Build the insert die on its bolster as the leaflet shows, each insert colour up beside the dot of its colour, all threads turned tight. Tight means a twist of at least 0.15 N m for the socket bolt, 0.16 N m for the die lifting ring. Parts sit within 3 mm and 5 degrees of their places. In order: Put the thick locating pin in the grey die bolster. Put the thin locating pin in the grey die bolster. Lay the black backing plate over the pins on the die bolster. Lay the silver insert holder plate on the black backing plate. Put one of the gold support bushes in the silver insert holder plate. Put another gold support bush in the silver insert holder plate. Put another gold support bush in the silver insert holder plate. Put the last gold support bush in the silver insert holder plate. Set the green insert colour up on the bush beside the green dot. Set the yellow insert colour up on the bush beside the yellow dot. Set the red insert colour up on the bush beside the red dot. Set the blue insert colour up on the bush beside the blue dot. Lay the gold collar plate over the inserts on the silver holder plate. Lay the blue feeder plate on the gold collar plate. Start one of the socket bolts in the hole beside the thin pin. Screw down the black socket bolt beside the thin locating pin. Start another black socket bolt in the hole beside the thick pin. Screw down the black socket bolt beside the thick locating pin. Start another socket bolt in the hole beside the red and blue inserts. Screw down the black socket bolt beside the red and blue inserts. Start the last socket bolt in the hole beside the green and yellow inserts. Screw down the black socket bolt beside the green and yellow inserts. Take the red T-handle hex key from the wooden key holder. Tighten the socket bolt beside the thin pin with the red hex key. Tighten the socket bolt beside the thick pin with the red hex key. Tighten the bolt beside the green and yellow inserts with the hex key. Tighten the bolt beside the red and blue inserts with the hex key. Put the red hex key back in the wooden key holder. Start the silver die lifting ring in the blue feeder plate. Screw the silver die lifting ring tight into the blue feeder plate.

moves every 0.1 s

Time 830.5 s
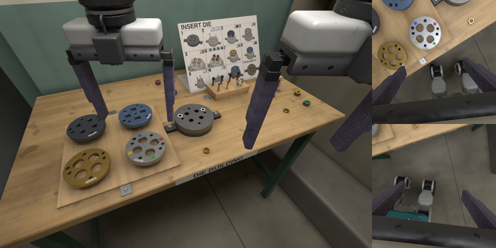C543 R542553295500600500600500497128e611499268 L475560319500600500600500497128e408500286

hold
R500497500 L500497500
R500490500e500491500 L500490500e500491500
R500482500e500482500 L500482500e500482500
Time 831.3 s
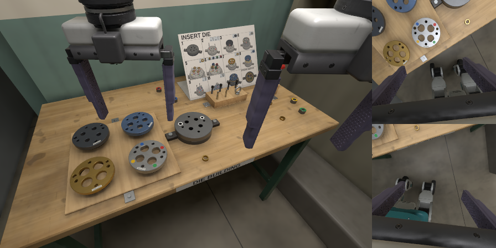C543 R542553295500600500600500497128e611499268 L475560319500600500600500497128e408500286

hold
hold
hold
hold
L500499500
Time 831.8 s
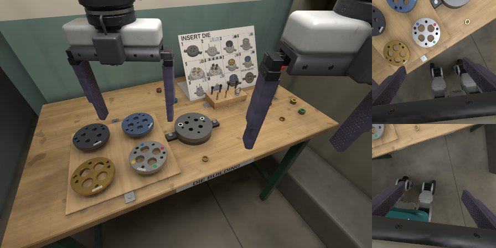C543 R542553295500600500600500497128e611499268 L475560319500600500600500497128e408500286

hold
L501500503501501499500
L502501506503503498500
L503502509504505497500
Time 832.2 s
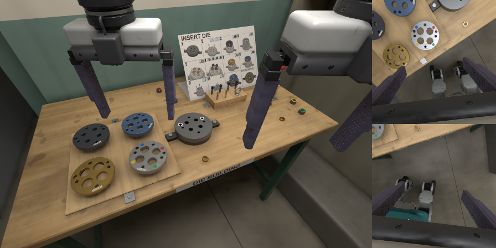C543 R542553295500600500600500497128e611499268 L475560321502600503600498494128e407500286

L504501513505507497500e496501499
L506501517508509496500e496500498
L507501521510511495500e493501497
L507500524511513494500e492503497
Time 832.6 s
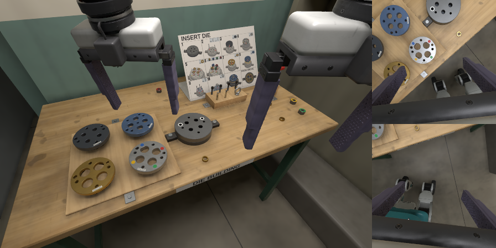C543 R542554295500600500600500497128e611499268 L478561329510598514597493479128e405501285

L508498527514515494500e491503496
L509496529516517495500e490505496
L510492531518519495500e489505496
L511490533521521496500e488505495
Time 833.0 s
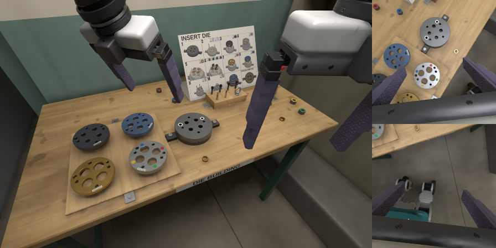C543 R542553295500600500600500497128e611499268 L482558342524591533587495451128e401503283

L511486533524522497500e487506494
L511482532526524499500e486507494
L511477531529525501500e486506493
L511473528532526503500e485507492
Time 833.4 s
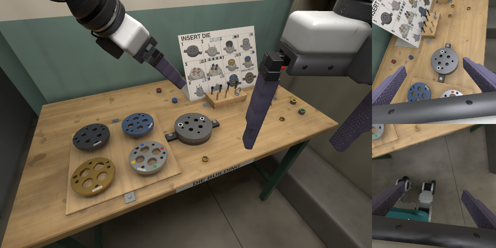C543 R542554295500600500600500497128e611499268 L487550356541573556564521426128e396505281

L512468523534527504500e484508491
L512465517537527506500e484509491
L512462511540527508500e484509490
L513460502542526510500e485510490
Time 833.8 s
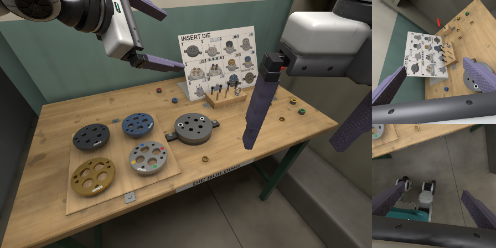C543 R542554295500600500600500497128e611499268 L492534363560542568527569433128e389509277

L512459493545525512500e485510489
L512460484547525513500e484511488
L512461474549524513500
L512463464553523513500
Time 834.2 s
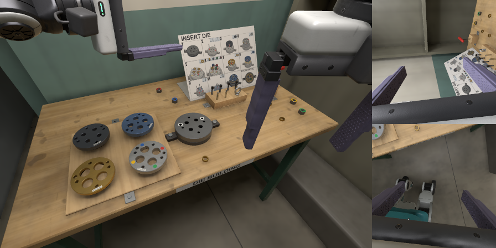C543 R542554295500600500600500497128e611499268 L497517354580508560494600494128e382513272

L513465453557523513500
L513470443559523514500e490508490
L513480438559523514500e494503493
L513491439556522513500e498502498
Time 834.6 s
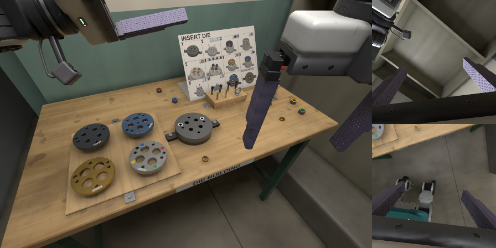C543 R542553295500600500600500497128e611499268 L503506329596488526487563576128e378517268

L512504444551521513500
L508517449547520514500
L502529454545521515500
L496539459542521516500e503502505
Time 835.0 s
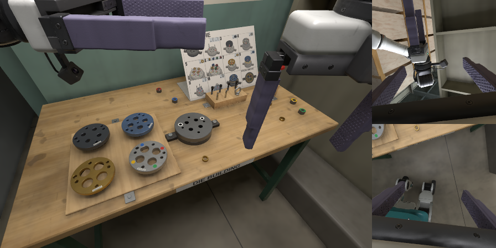C543 R542553295500600500600500497128e611499268 L505515308599504491509496599128e378517268

L490546467540521517500e502502504
L483552475538521518500e503499504
L476554483535521520500e503498504
L470554492532520520500e503500504
